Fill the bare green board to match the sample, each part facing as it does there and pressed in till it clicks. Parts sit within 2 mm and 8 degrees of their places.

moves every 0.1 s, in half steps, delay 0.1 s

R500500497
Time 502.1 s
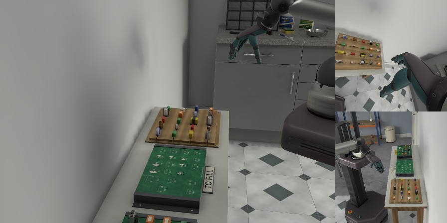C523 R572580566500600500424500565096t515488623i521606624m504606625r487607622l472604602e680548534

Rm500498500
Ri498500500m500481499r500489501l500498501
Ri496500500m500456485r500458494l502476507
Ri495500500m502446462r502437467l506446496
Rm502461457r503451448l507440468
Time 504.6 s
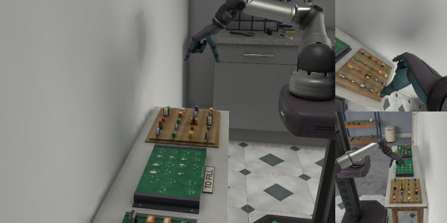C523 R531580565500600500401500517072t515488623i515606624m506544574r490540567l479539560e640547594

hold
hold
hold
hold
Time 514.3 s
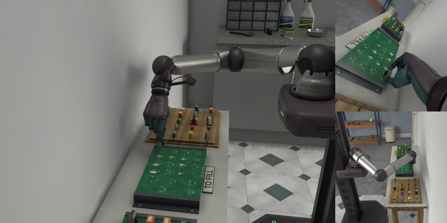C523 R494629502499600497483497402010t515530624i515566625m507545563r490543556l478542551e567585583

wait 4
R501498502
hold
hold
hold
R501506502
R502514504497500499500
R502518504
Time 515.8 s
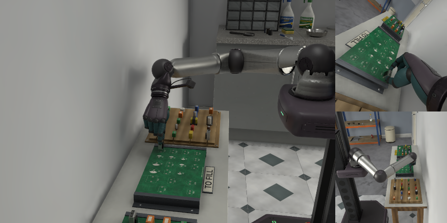C523 R494632503500600496483496402010t515530624i515566625m507545563r490543556l478542551e567587583

R502510499
R502508499
R502506499
hold
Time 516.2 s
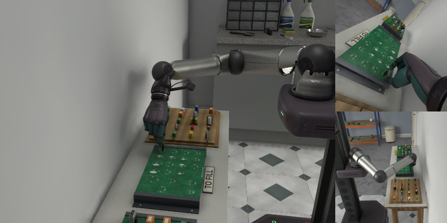C523 R494634503500600496483496402010t515530624i515566625m507545563r490543556l478542551e567588583

hold
Rt501511497i502489497
Rt500504499i500496499
Rt500499500i500501500
Rt500497500i500503500
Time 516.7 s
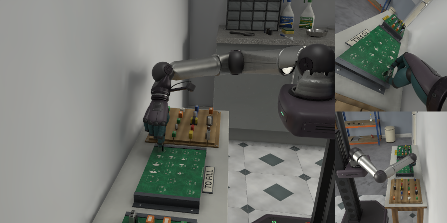C523 R494634503500600496483496402011t515529624i515566625m507545563r490543556l478542551e567588583

Rt500497500i500503500
hold
R503496501t500497500i500499500m500499503r500499502l500499501
R503486501i500499500m500500506r501497503l501498505
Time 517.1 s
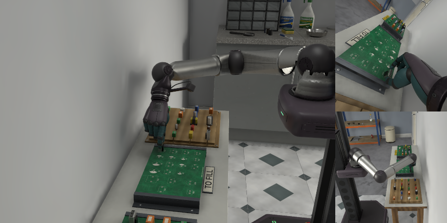C523 R494635503500600496483496402016t514527624i515570625m507545563r490543556l478542551e567588583

R502472506500502500500i500500501m500500506r500498506l501499504e504494505
R507462521500514500500i500501500m500500503r500499504l501498504e521488517
R512458543500526500500t500501500i500499500m499499506r500500507l501499505e542480532
R518466562500538500500t501506499i501493498m499499504r500500504e561482541
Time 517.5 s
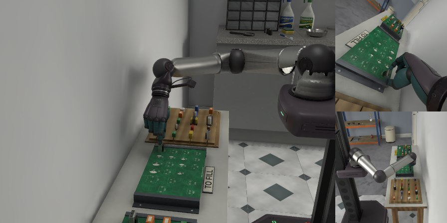C523 R494631505500600496479496402017t514525624i515569626m507544569r490540562l479539556e568587584

R522476576500544500500t501500500i500499500m500500504r500500503e576484545
R522488580500548500500t501505499i501495499m500501501e585486546
R523494584500550500500t500498501i500502501m500500501r500500501e588484542
R523496584500550500500t500504499i500496499m500500499r500500499e586484537
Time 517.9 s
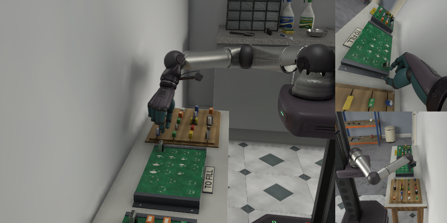C523 R497627517499600496456496410011t515528624i516565625m506544574r490540566l479539559e579584591

R523498584500550500500t500498501i499502501m500500501r500500501e586484532
R523498584500550500500e584486527
R523498584500550500500r500500501e582484523
R523498584502550499500t500499500e578486519
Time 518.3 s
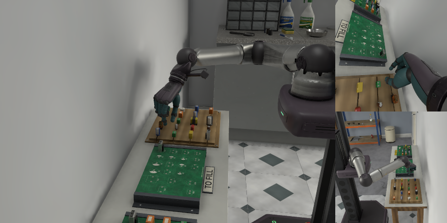C523 R500627530498600496433496426014t515527625i515567626m506543574r490540566l479539559e593582597

R523498584503550501500
R523498584503550501500
R522498582500550500500e569482509
R522500582500550500500e566486506
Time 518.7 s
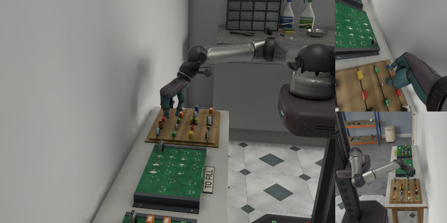C523 R504627544497600498415496448014t515526624i515567626m506543574r490540566l479539559e606579599

R523500584500552500500e565484504
R523500584502552499500e558484503
R523498584502550499500e553486501
R522498582502550499500
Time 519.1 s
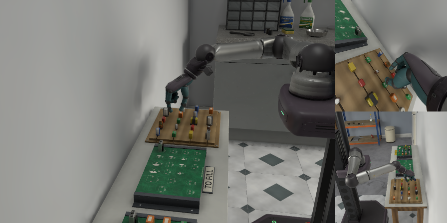C523 R507627556497600499405496471014t515526624i515567626m506543574r490540566l479539559e616576600

R522500582500550500500
R522506580500550500500e540494498
R522514576500546500500e538506497
R517522560502536499500
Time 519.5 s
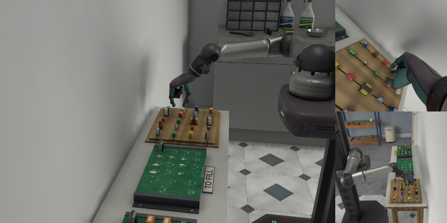C523 R511628571497600499400497502014t515526624i515567626m506543574r490540566l479539559e624575600

R513530545503526501500
R507528525503516501500
R505524511
R503518503
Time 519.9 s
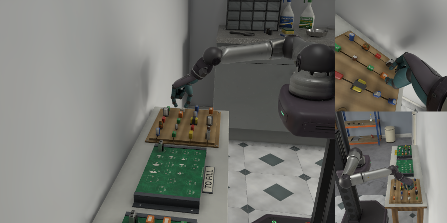C523 R512632578496600501401496516014t515526624i515567626m506543574r490540566l479539559e627577600

R502514499
hold
R501506497
hold
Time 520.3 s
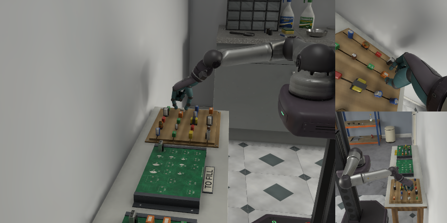C523 R513634579496600501401496517014t515526624i515567626m506543574r490540566l479539559e628578599

hold
hold
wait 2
R499508498500498500500
R499516498
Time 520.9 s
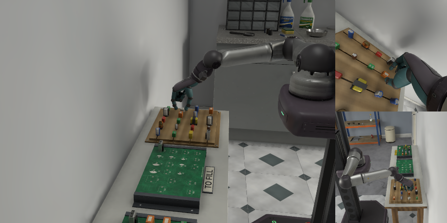C523 R513635579496600501401496517014t515526624i515567626m506543574r490540566l479539559e628578599

R499522498e499518498
R499524498500498500500t500505500i501493500e499520498
R500520500
R500514500t500505500i501492499
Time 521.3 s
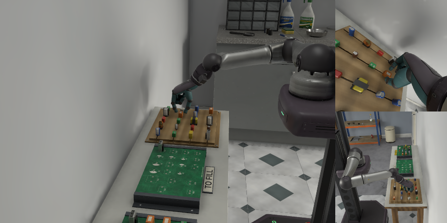C523 R512638578497600501401496516010t515529624i516564626m506543574r490540566l479539559e627580599

R502508499t500504500i500493500
Rt500502500i500496500
Rt500505499i500494498m500500499r500500499
Rt501511496i502489495m500500497r500500497l500500498
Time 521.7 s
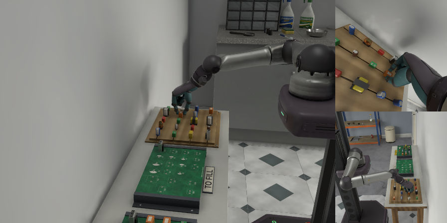C523 R512640579496600501401496515005t515531625i516559627m506543575r490540566l479539559e627582599

Rt501516494i503485493l501500497
Rt501515495m500500497r500500497
Rt501515495i502484494m500500497r500500497l501501497
R501496497m500500497r500500497
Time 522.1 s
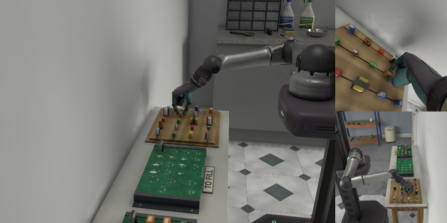C523 R512640579497600501401497515003t515533624i516558625m506544571r490540563l479539557e627582599

R501486497m500500497r500500497l500500498
R500470496m500500497r500500497l500500498
R500450480
R501438458m500500497r500501498l500501498e486470504
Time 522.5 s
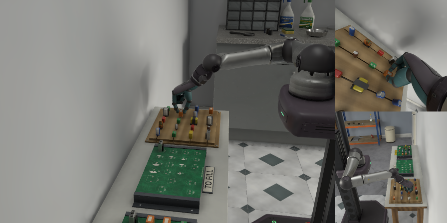C523 R512637578497600501401497515003t515533624i516558625m506544567r490540559l479540553e627581599

R503446420e476480504
R503464387m500500497r499501498e459490505
R502482364e441500506
R503492355m500501498r500501499l500501499e422510501
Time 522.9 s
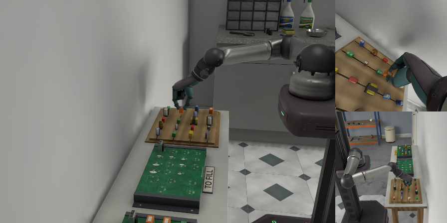C523 R512630566497600501401497515003t515533624i516558625m507544564r490541557l479540552e624577600

R504496352e407514497
R504498352e394516492
R504500352r499501499e383518486
R504500352e370516476
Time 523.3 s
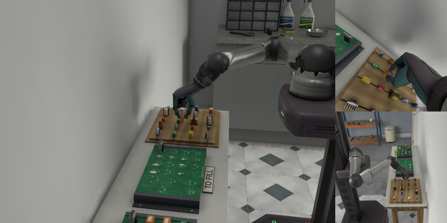C523 R513629545497600501401497515004t515533624i516558625m507545563r490542557l478541551e610579600

R504498352e358512464
R504498352e354514454
R503500357e352514440
R505504365e358514429
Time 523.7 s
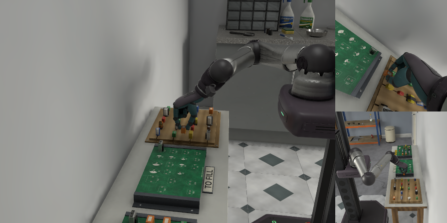C523 R513629519497600501401497515004t515533624i516558625m507545563r490542556l478541551e589581595

R504508389501500502500e384514433
R505514417e418518446
R503516451e453514466
R503518477
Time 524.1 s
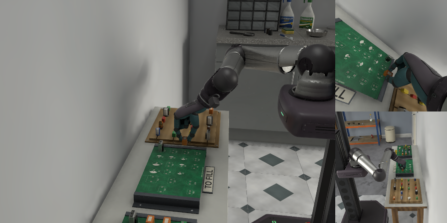C523 R513631501496600501401496515004t515533624i516558625m507545563r490542556l478541551e569583585

R501516493
R501512497
R502508499
R502506499
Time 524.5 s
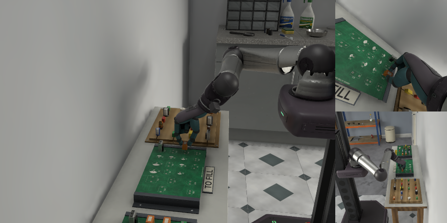C523 R513633500496600501401496515004t515533624i516558625m507545563r490542556l478541551e566585583

hold
hold
hold
R501502502
R502506499501502502500
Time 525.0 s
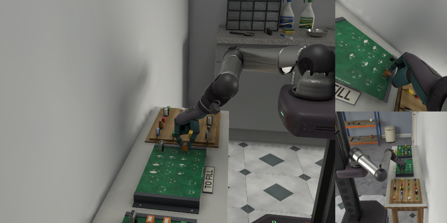C523 R513634499496600501401496515004t515533624i516558625m507545563r490542556l478541551e566585583

R502508499
R502510499
R503510501
R503512501
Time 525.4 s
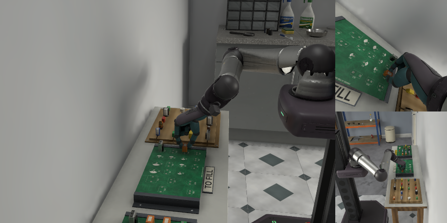C523 R513635499495600502401495516004t515533624i516558625m507545563r490542556l478541551e566586583

R501512502
R500512500
hold
hold
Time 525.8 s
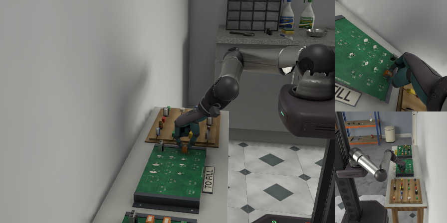C523 R513636499495600501401495516004t515533624i516558625m507545563r490542556l478541551e566586583

hold
R503512501
R503514501
hold
R503514501501500497500
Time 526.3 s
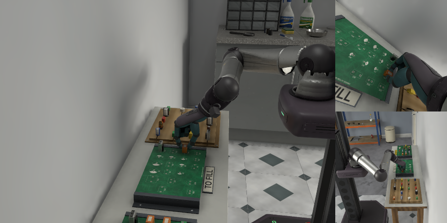C523 R513637499495600501401495516004t515533624i516558625m507545563r490542556l478541551e566586583

hold
hold
hold
R502514499t501517495i503481493r500501500
Rt503527490i506472487
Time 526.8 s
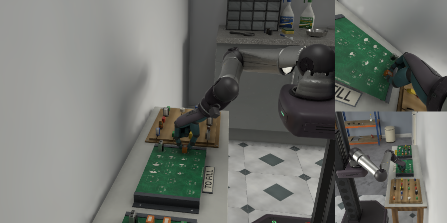C523 R513637499495600502401495516004t515533623i516558625m507545563r490542556l478541551e566586583

R503516501t503528488i506471485
R503518501t503529488i506471485
R504520500
R504522500
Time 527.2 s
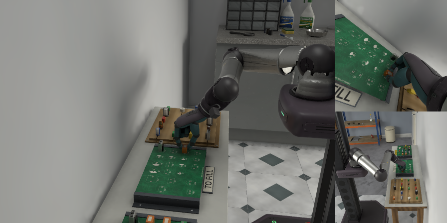C523 R513637499495600502401495516003t515534623i516558625m507545563r490543556l478541551e566586582

hold
hold
hold
Rt504534484i507466481
R503522501t505535483i508465480
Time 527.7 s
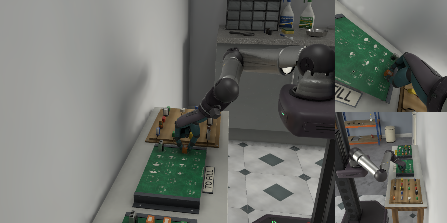C523 R513637499495600502401495516003t515534623i516558625m507545563r490543556l478541551e566586582

R503524501i508464480
R503524501
R504522500
R504524500
hold
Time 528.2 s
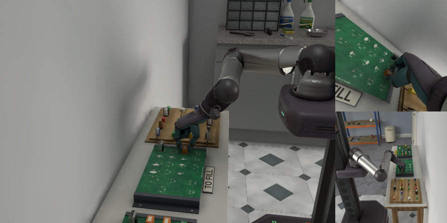C523 R513638499495600502401495516002t515535623i516558625m507545563r490543556l478541551e566587582

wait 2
R504512500t502518493i504480492e504514498
R503502501t500499500i500499500e502506499
R504500498t500498500i499502500
R504500498t499496500i498503499
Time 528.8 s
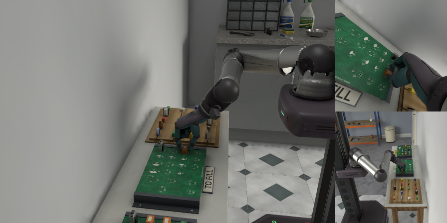C523 R513638500495600502401495516003t516534623i518560626m507545563r490543556l478541551e566587582

Ri499503499
hold
hold
R500496500m500500502r500499501l500499501
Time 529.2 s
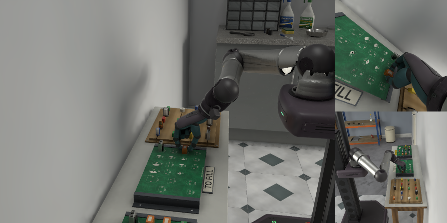C523 R514638499496600502401496516009t515531623i516563625m507545563r490543556l478541551e566587582

R501486502500502500500t500499501r500500503l501498503
R501476506500506500500i500501500m500499507r500499504l501498505
R501470522500516500500m500499504r500497504
R498470540501528502500t500495500i500505500m500499506r500497504
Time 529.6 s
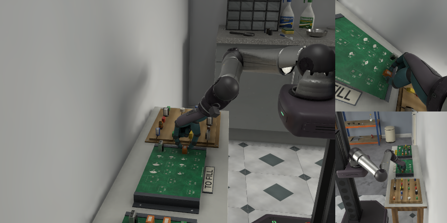C523 R514636500496600502402496518010t515529624i515565625m507544567r490542560l479539555e566586582

R499476557500538500500t500495500m500500505r500498503l500500502
R498484566500546500500m500500505r500500502e507464512
R497490569500550500500r500500502l500500502e504440514
R498494571500552500500e501418513
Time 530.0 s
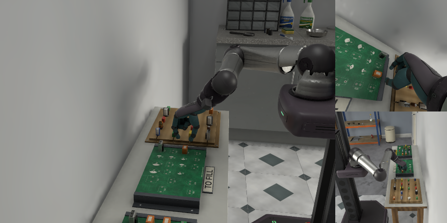C523 R513632509497600502408496538017t515525624i515569625m507544573r490539564l478539557e567584584

R497496573500552500500r500500502l500500502e501420506
R497498573500552500500r500501501e502428506
R497498573500552500500r500501501e507438506
R496498571500552500500l501500500e506438504
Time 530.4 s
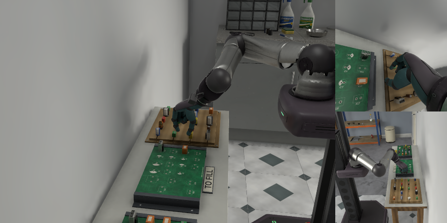C523 R512632519497600503420496560017t515524624i515569625m507544574r490539565l478539559e568572586

R499500572500550500500e506444498
R498498571500550500500e506442498
R499498572500552500500e505446496
R496498571500552500500e504446494
